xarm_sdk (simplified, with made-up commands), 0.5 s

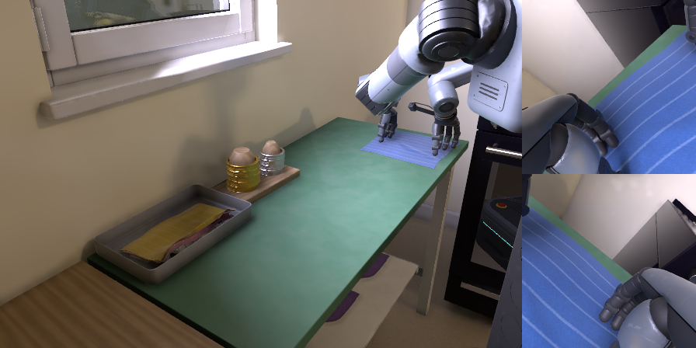R 554 -80 796, 1 -1 -100, 70 -71 1, 42, tips 17 7 123, 25 65 124, 6 66 124, -16 87 121. L 692 49 797, -1 1 -100, -64 77 1, 33, tips 19 -16 126, 25 -66 124, 6 -65 124, -16 -87 121. Base. Camera -681 655 1344, 90 -10 -43, -13 -99 -3
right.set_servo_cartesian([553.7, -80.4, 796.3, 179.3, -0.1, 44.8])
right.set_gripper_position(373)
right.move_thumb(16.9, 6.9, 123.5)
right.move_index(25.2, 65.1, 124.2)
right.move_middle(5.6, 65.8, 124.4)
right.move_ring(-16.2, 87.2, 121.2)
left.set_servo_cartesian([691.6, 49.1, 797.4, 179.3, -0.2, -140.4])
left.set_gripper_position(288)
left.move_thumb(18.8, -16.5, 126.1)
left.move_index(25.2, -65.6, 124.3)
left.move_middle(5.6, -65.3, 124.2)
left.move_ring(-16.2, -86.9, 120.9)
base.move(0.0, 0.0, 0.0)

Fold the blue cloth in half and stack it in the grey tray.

right.set_servo_cartesian([554.5, -80.4, 792.4, 179.3, 0.0, 44.8])
right.set_gripper_position(376)
right.move_thumb(17.0, 6.1, 123.5)
right.move_index(25.4, 65.0, 124.3)
right.move_middle(5.6, 65.2, 124.4)
right.move_ring(-15.9, 87.4, 121.2)
left.set_servo_cartesian([693.1, 45.9, 791.4, 179.6, -0.5, -140.4])
left.set_gripper_position(0)
left.move_thumb(23.6, -53.6, 117.7)
left.move_index(25.1, -65.7, 124.1)
left.move_middle(5.6, -65.5, 124.3)
left.move_ring(-15.8, -86.2, 120.9)
base.move(0.1, 0.0, 0.0)
